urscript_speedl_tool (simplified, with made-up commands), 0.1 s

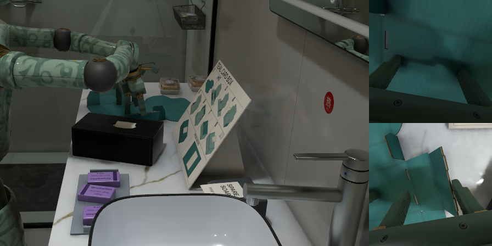R -127 575 1585, 21 96 18, 38 9 -92, 69. L -209 643 1781, 1 100 0, 42 0 -91, 95. Base. Camera 658, 2 37 93, 100 -5 0

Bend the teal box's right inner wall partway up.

right: speedl(in_tool([0.015, -0.087, -0.062, 0.00, -0.32, -0.09]), a=5)
right: rq_move(111)
left: speedl(in_tool([0.000, 0.000, 0.000, 0.00, 0.00, 0.00]), a=5)
left: rq_move(32)
set_base([0.000, 0.000, 0.00])
